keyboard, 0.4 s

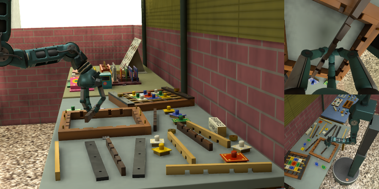R -215 357 1594, 1 100 0, -100 1 4, 9, tips 0 -19 153, 8 5 149, -8 5 150. Base. Camera 438, -1 19 98, 100 3 0

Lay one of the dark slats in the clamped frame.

> f5 w23 q10 x9
